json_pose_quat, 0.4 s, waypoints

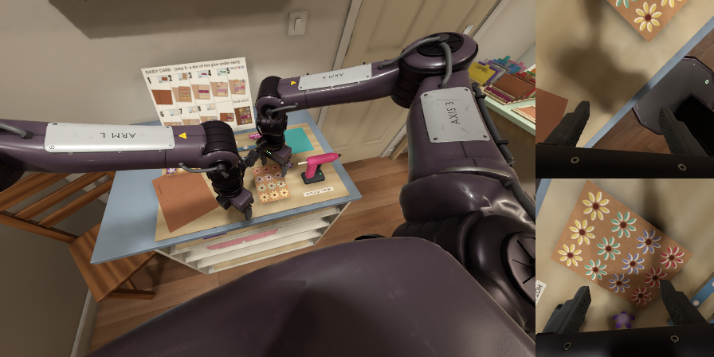R 492 -208 80, 1 -5 -100, 87 50 -1, 80. L 386 -36 82, 0 -1 -100, -87 -49 0, 80. Base. Head -23 55. Camera 122 -29 599, 53 -22 -82, -38 -92 0
{"right": {"position": [0.492, -0.208, 0.080], "rotation": [0.017, 0.501, 0.865, -0.018], "gripper": 0.080}, "left": {"position": [0.386, -0.036, 0.082], "rotation": [0.003, 0.862, -0.507, 0.001], "gripper": 0.080}, "base": [0.000, 0.000, 0.000], "head": [-0.395, 0.959]}

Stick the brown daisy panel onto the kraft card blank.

{"right": {"position": [0.469, -0.222, 0.076], "rotation": [0.023, 0.614, 0.789, -0.028]}, "left": {"position": [0.435, -0.057, 0.077], "rotation": [0.017, 0.782, -0.623, 0.017]}}
